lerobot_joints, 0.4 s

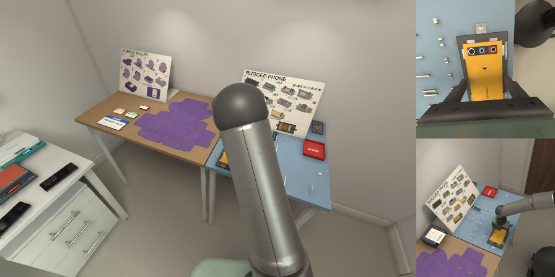R joints -31 39 -34 106 30 44 90, 545 41 45, 0 0 -100, -94 33 0, 86. Torso joints 526. Base. Camera 14 156 691, 71 5 -70, 7 -100 0
{"j1.pos": -30.9, "j2.pos": 39.1, "j3.pos": -34.4, "j4.pos": 105.7, "j5.pos": 30.3, "j6.pos": 44.4, "j7.pos": 89.8, "grip.pos": 78, "t1.pos": 526.2, "forward.pos": 0.0, "left.pos": 0.0, "turn_left.pos": 0.0}

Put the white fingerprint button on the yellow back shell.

{"j1.pos": -19.8, "j2.pos": 36.9, "j3.pos": -34.9, "j4.pos": 107.2, "j5.pos": 29.0, "j6.pos": 44.7, "j7.pos": 78.1, "grip.pos": 53, "t1.pos": 526.2, "forward.pos": 0.0, "left.pos": 0.0, "turn_left.pos": 0.0}
